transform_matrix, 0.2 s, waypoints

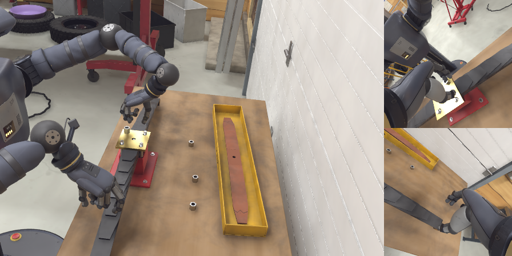R 493 -287 200, 0 0 -100, 100 0 0, 61, tips 15 9 125, 24 85 126, 6 85 126, -10 40 66, -22 39 60. L 484 168 173, 0 0 -100, 100 -9 0, 32, tips 16 -23 124, 24 -71 126, 6 -71 125, -10 -40 66, -21 -39 59. Base. Camera 731 -982 892, -4 85 -53, 99 10 8
right matrix: 0.001 1.000 -0.001 0.493 1.000 -0.001 -0.001 -0.287 -0.001 -0.001 -1.000 0.200; gripper: 0.061; thumb: 0.015 0.009 0.125; index: 0.024 0.085 0.126; middle: 0.006 0.085 0.126; ring: -0.010 0.040 0.066; little: -0.022 0.039 0.060
left matrix: 0.090 0.996 0.003 0.484 0.996 -0.090 -0.004 0.168 -0.004 0.003 -1.000 0.173; gripper: 0.032; thumb: 0.016 -0.023 0.124; index: 0.024 -0.071 0.126; middle: 0.006 -0.071 0.125; ring: -0.010 -0.040 0.066; little: -0.021 -0.039 0.059
base: 0.000 0.000 0.000

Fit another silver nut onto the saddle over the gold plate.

right matrix: 0.001 1.000 -0.001 0.493 1.000 -0.001 -0.002 -0.287 -0.002 -0.001 -1.000 0.200; little: -0.021 0.039 0.059
left matrix: -0.397 0.918 0.004 0.524 0.918 0.397 -0.003 0.195 -0.004 0.003 -1.000 0.173; thumb: 0.016 -0.024 0.125; little: -0.021 -0.040 0.060
